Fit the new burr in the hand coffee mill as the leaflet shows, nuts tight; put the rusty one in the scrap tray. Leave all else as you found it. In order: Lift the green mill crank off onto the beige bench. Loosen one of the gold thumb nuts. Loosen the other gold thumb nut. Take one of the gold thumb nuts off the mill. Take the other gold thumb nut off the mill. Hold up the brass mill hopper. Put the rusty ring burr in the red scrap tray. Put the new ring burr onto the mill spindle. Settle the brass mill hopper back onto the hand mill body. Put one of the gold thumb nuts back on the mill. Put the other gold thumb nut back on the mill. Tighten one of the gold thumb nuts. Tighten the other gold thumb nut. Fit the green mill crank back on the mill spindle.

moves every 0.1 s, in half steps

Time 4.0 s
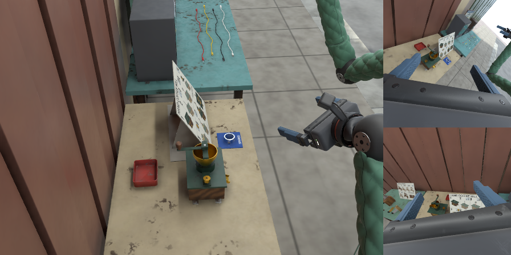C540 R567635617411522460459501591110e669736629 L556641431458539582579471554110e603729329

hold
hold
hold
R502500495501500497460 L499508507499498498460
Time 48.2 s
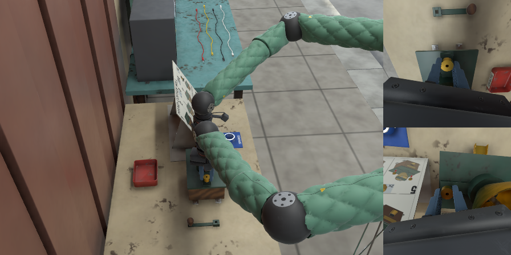C540 R503770547500600500534500406024e599676621 L505770503500600499402500521024e551681389

R501486497 L504486498
R501474497 L504476498
R503466496 L503468496
R508464498 L508466498
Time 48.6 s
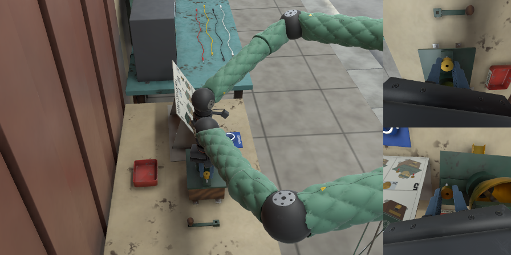C540 R503766547500600500534500406024e600674622 L505766503500600500402500521024e551679388

R516472501 L517472498
R530486503 L533486499
R547500503 L546500497
R554514504e515506512 L553512498e503512501
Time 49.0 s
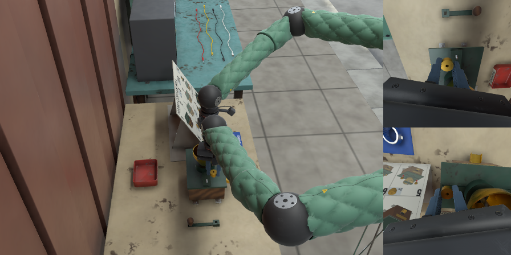C540 R511764548499600500534501406024e604673626 L513764503500600500402500522024e551678386

R549518504 L547518496
R534524501 L534524496
R521528501 L521528496
R508526498 L508528498
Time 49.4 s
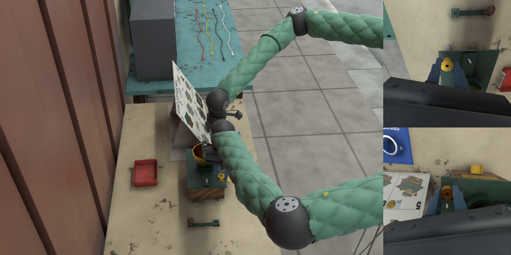C540 R517770549500600500534500406024e607674628 L519770503500600499402500522024e552680385

R503524496 L503526496
R501516497 L501516497
R502508499 L504508498
R504502498 L504502498
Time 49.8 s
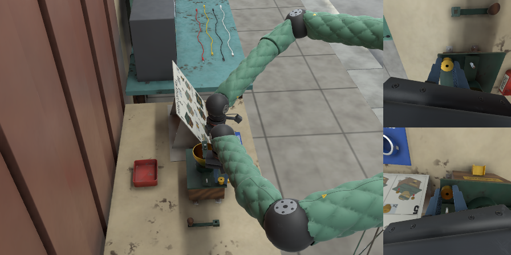C540 R516774548500600500534500406024e607676628 L519774503500600499402500522024e552683386

R504498498500500500512 L504498498500500500512
hold
hold
hold
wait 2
